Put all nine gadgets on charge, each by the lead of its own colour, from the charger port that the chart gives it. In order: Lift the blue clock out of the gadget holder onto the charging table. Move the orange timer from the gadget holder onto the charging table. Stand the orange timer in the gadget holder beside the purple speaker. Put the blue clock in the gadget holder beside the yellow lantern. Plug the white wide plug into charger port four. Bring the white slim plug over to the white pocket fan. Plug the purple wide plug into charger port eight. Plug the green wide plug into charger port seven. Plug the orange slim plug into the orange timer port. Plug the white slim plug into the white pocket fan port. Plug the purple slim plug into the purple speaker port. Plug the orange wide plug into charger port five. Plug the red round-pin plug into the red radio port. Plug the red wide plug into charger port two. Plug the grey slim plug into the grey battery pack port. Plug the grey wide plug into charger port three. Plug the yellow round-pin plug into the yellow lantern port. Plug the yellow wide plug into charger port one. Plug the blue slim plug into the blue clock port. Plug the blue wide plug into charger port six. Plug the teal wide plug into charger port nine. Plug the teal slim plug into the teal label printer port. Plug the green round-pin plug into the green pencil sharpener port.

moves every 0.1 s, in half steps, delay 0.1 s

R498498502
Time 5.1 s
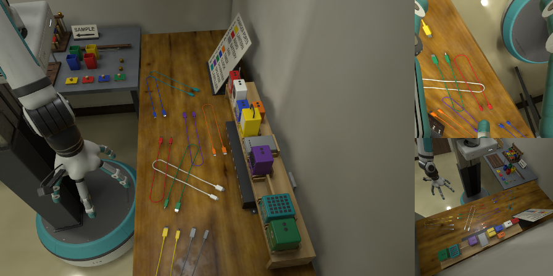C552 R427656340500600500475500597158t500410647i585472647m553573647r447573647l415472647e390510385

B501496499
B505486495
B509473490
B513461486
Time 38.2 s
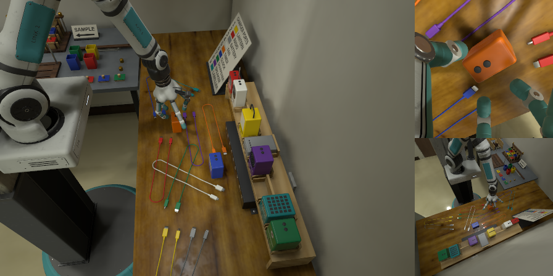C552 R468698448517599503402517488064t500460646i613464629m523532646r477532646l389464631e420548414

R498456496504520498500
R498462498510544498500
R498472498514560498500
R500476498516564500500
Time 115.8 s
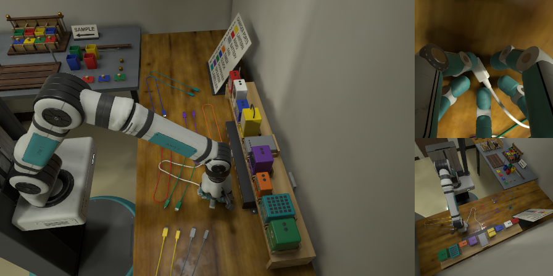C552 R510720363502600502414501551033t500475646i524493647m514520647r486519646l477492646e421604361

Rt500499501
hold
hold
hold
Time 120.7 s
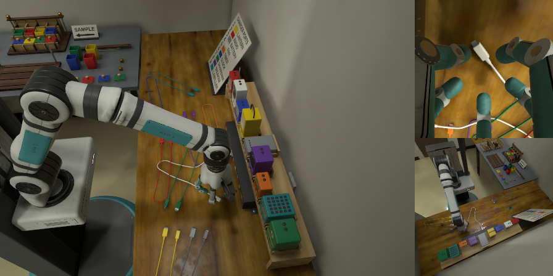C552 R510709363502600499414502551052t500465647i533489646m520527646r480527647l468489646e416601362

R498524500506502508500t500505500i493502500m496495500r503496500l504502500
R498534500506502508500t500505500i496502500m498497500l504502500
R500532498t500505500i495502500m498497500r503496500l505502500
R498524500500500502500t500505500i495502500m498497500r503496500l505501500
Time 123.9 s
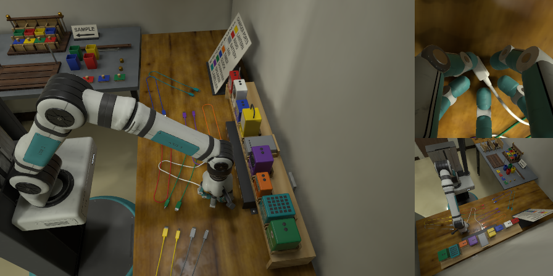C552 R510720363501600500415501552032t500476647i523492647m514520646r486520646l476492646e422605362

hold
hold
Rt500497501
hold
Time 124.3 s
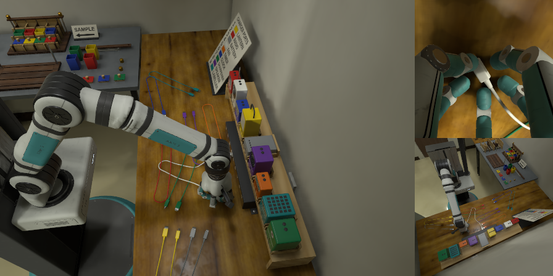C552 R510720363502600499415502552032t500477646i523492647m514520646r486520646l476492646e422605362

hold
Rt500497501
hold
R498504498
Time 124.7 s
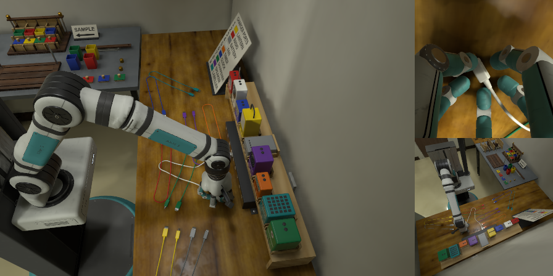C552 R510720363502600499415502552033t500475646i523492647m514520646r486520646l476492646e422605362

Rt500498502
R498504498
R498504498
R498504498
Rt500497502
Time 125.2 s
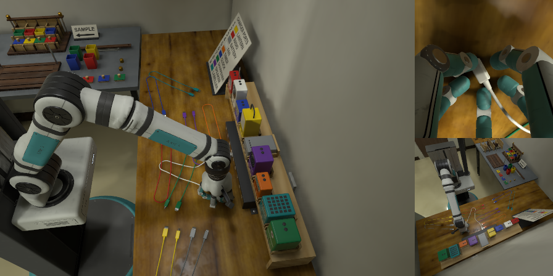C552 R511720363502600499415502552032t500476646i523492647m514520646r486520646l476492646e422605362

Rt500498501i498501500m499499501r501499501l501500501
Rt500499500i495502499m498497500r502497500l504501500
Ri495502500m497496500r503496500l504501500
Ri495501500m497496500r503495500l505502500
Ri496501500m497496500r503496500l504502500
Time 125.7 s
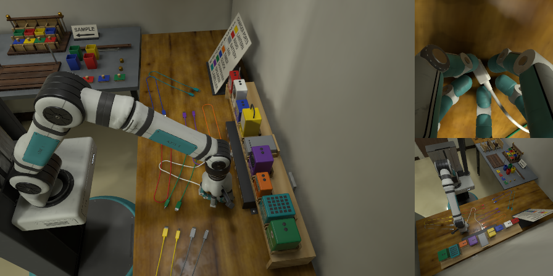C552 R511720363502600499415502552027t500477646i519494647m512516647r488516647l480493647e422605362

Ri495501500m497496500r503496500l505502500
Ri495502500m497496500r503496500l505502500
Ri495502500m497496500r503496500l505501500
Ri495502500m497495500r503495500l505501500
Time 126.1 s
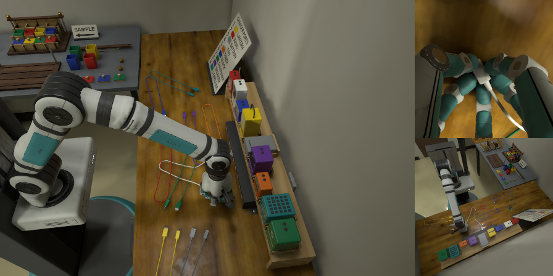C552 R511720363502600499415502552020t500477646i514496647m509512647r491512647l485495647e422605362

Ri499500500m499499500r504495500l505502500
Ri500500499r501499499l506502500
Ri496501498m498497498r502497498l502501499
Rl501500498
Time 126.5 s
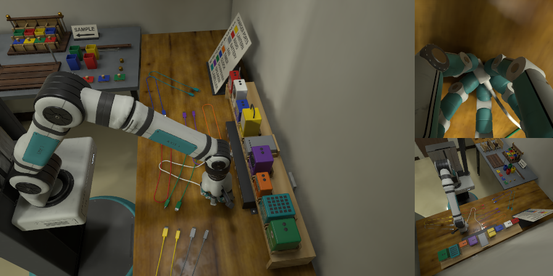C552 R510720363502600499415502552018t500476646i514495647m508512648r492511648l488496648e422605362

hold
hold
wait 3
R498504500500500500500
hold
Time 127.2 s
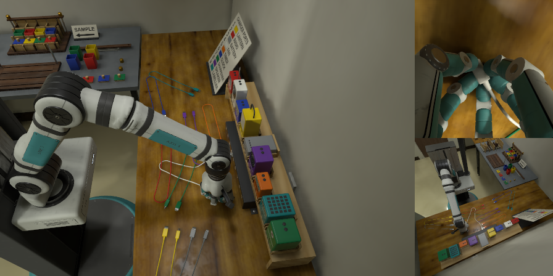C552 R510720363502600499415502552018t500476646i513496648m508511647r492510648l487496647e422605362

hold
hold
R496504498500500500500
hold
hold
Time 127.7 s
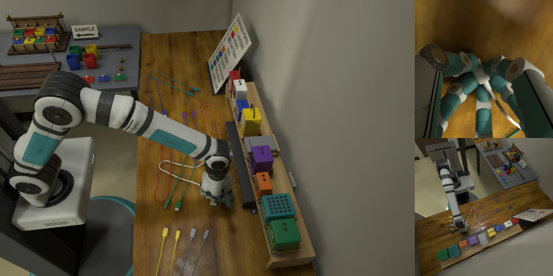C552 R510720363503600498415503552017t500476646i513496647m508511647r492510648l487496647e422604362

R498496500t500501500i495501498m498497498r502497498l504501498
R498490500t500505498i490503494m495493495r505493495l508503495
R498484498r506492495l509503495
R498478498t500506498i489504494m495493496r506492495l510504495
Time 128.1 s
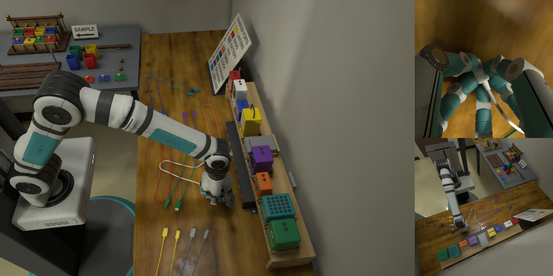C552 R510719363502600498415503552014t500478645i512495647m507509646r493509646l488496647e421604362

R498476498t500504498i488504493m494493495l512504493
R498480500r505493495
R498488500l510504495
Rr506492494
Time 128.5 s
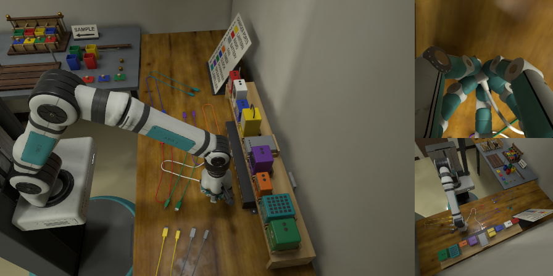C552 R510715363502600498415503552011t500481644i512495647m506508646r494508646l488496647e420603362

R500498498t500501500
Ri488505492m494492495l510504494
hold
Ri488505493
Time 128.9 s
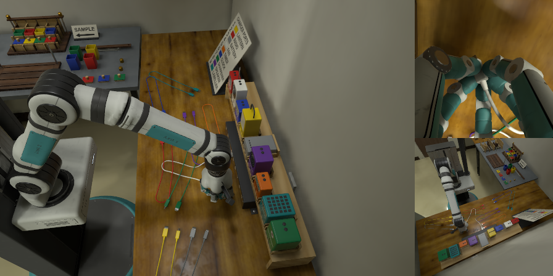C552 R510715363502600498415502552010t500481644i511495647m506508645r494507646l488496647e420603362

R494488502500498498500i487505492m494492494r507492494l511504493
R484472510496496494500t499502499i487506492l512505493
R473450521492494488500l511505493
R463430535488492484500t499502499
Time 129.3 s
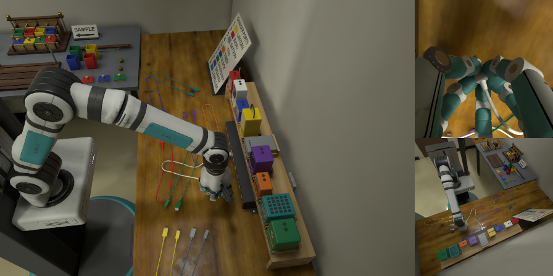C552 R508711364505600497414506550009t500481644i511495647m506507645r494507646l488496647e413599363

R461424549485488480500t499502499
R466434565483484476500t499502499
R476450579483480476500t499502499
R488468592485476478500t499502499
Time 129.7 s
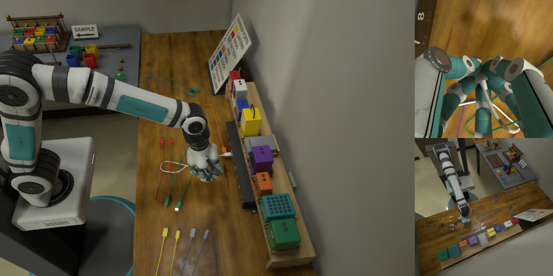C552 R501695379525596485412529537009t500481644i511495647m506507645r494507646l488496647e395592367

R496482596487474478500t499501499
R500490598489474476500t499501499i487507492
R500494598493476476500t499501500
R502496598495476476500t499502500
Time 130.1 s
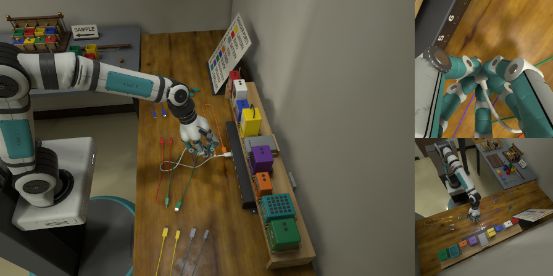C552 R501692398543589483413545519009t500481644i511495647m506507645r494507646l488496646e391592371

R502496598497474476500t499501500l511506494
R504496598501474478500t499501499r507492494
R504496596503476480500t499501499
R504496594505478480500t499501499
